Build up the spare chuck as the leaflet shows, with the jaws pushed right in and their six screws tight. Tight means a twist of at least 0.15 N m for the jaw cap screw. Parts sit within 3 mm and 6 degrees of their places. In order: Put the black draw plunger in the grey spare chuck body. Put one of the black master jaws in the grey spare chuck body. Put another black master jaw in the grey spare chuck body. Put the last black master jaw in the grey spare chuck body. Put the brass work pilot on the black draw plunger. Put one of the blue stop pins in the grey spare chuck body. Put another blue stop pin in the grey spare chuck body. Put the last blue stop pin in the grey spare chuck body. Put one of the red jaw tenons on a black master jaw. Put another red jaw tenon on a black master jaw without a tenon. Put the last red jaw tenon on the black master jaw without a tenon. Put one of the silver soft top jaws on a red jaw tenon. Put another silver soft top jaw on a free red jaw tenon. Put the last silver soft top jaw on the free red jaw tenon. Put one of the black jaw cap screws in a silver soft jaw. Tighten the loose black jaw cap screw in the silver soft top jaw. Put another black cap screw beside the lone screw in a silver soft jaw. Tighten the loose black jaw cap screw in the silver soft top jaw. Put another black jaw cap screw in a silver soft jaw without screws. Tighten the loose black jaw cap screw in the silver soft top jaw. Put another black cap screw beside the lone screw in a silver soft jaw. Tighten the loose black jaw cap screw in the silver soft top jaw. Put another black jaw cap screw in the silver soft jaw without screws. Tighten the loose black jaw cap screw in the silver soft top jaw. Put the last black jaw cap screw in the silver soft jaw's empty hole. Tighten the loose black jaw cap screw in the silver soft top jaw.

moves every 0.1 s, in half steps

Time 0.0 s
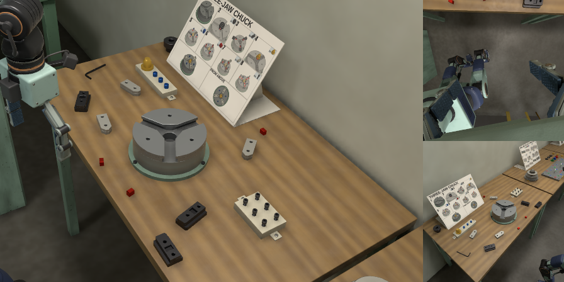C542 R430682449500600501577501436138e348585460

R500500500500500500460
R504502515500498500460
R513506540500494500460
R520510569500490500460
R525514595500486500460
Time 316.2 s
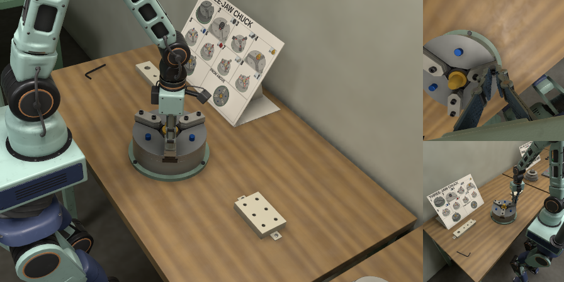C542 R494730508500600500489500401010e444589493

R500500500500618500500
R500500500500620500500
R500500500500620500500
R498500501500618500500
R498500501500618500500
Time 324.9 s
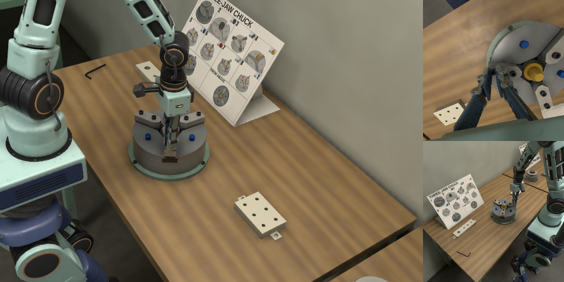C542 R494730508499600500463500593010e441590506

R500500500499512498500
R500500500500508500500
R500500500501506502500
R500500500500506500500
R500500500500506500500
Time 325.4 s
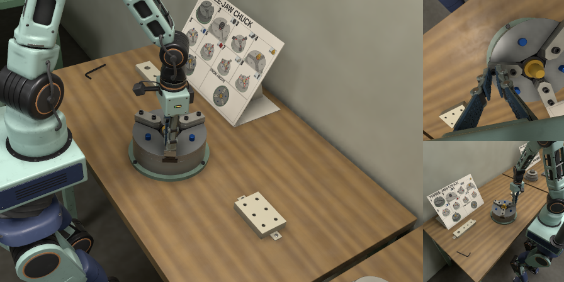C542 R494730508499600500469500595011e441590506

R500500500500504500500
R500500500500504500500
hold
hold
R500500500500500500514
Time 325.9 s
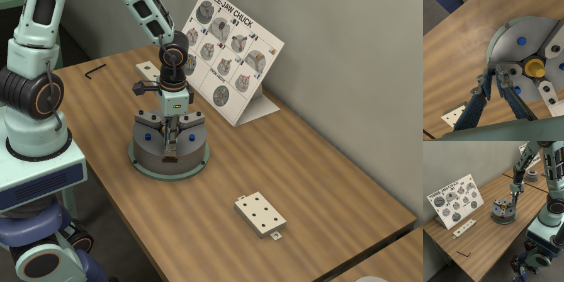C542 R494730508499600500471500596011e441590506

R500500500500500500509
hold
hold
R500496500
R500478500500496500500
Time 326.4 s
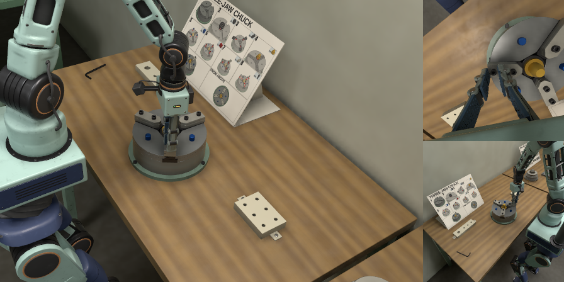C542 R494730508499600500471500596020e440590506

R500454500500488500500
R500426500500474500500
R500408500500462500540
R499404498500458500540
R499408498498458501540
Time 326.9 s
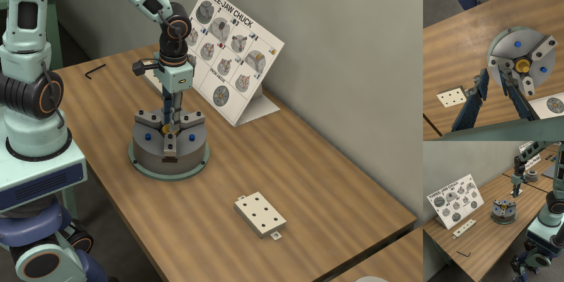C542 R494710508500600501448499585029e428585487

R500430500499468502540
R500454500499478502528
R500480500
R500494500
hold
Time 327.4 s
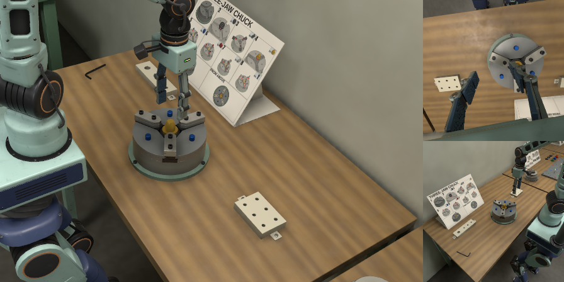C542 R494699508499600500434500575069e425584479

hold
hold
hold
hold
hold
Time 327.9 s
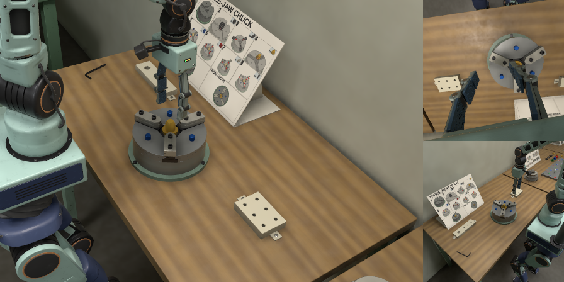C542 R494699508499600500434500575069e425584479

hold
hold
hold
hold
hold
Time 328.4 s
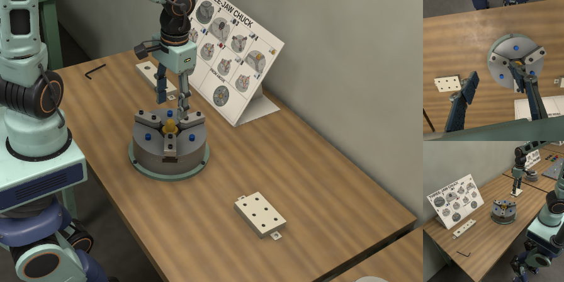C542 R494699508499600500434499575069e425584479

done
